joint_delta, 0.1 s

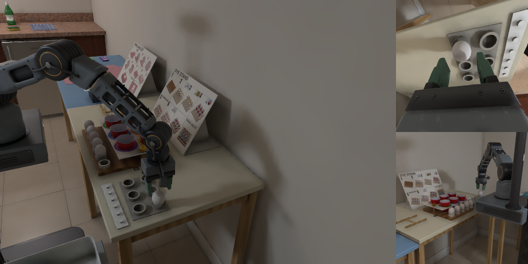R joints 42 59 72 0 50 -129, 480 -376 92, 0 0 -100, -100 5 0, 55. Torso joints 595. Base. Camera 220 -1050 705, 44 75 -49, 88 -48 6

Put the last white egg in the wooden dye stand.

R499512496500491501500 B500500500
